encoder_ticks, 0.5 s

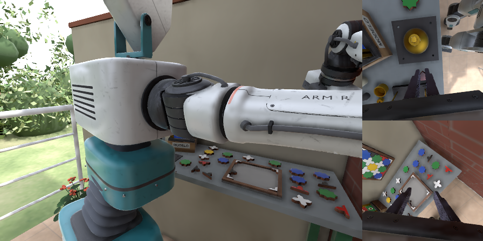R joints 106 87 -80 116 -78 85 -107, 432 -361 253, 41 23 -88, -56 -70 -44, 70. L joints 105 80 -111 140 87 -84 -12, 290 297 63, 0 0 -100, -95 -33 0, 15. Torso joints 379. Base. Camera -179 -454 390, 67 71 -22, 73 -69 2
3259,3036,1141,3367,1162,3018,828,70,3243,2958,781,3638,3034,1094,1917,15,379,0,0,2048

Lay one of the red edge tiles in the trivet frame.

3259,3037,1142,3367,1162,3018,828,70,3286,2666,852,3521,3170,1100,2068,0,378,0,0,2048
